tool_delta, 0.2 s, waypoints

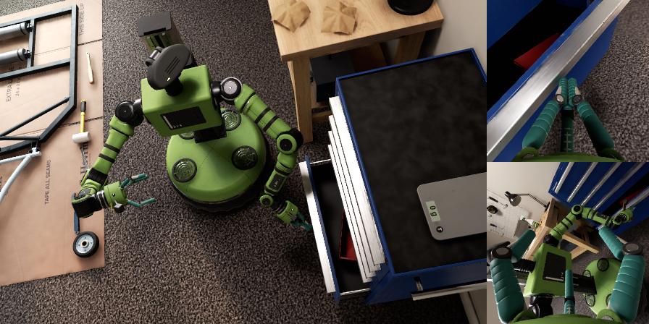R -550 1310 522, 92 16 36, 28 39 -88, 102. L -25 1834 482, 71 53 -46, -43 -19 -88, 2. Camera 2238, -15 90 40, 99 17 0

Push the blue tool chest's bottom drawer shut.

R500500501500500500500 L534464540504501499498
